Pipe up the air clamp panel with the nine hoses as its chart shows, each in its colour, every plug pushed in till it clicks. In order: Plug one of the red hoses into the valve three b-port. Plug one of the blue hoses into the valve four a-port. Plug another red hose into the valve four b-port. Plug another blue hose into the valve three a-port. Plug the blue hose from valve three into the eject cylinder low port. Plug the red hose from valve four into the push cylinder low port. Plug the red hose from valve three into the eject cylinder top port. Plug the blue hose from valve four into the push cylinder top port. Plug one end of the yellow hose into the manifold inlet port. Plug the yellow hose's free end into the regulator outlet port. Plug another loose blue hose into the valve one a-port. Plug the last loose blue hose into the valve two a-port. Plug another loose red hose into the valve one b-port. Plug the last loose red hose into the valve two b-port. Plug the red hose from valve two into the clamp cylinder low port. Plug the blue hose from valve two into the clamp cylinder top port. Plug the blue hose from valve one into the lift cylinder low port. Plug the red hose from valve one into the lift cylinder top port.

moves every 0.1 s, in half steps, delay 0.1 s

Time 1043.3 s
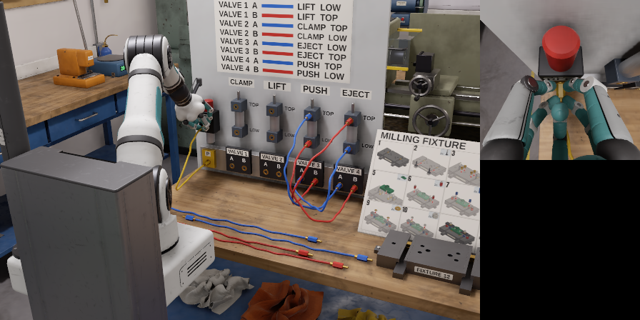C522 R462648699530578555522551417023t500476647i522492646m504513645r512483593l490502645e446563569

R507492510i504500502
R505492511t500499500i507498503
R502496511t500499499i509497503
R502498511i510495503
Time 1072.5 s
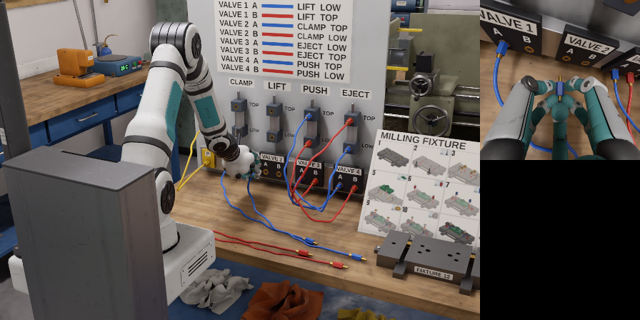C522 R504679660540572556542540419021t500476647i523493647m505510645r512483593l489498645e463556561

R518514523508508499500
R511508513
R505500504
hold
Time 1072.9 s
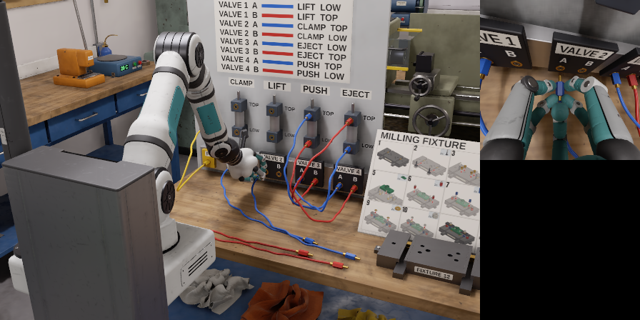C522 R508682666546568557536545418021t500476647i523493647m505510645r512483593l489498645e464561566

R501498498500502500500
hold
hold
hold
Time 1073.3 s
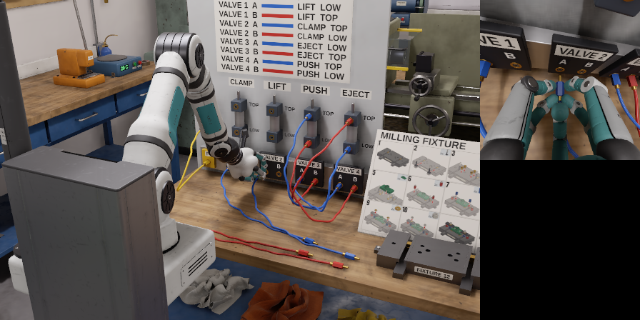C522 R508682666546568557536545418021t500476647i523493647m505510645r512483593l489498645e464561566

R505496506
R511496515499500502500
R512500514
R508502506
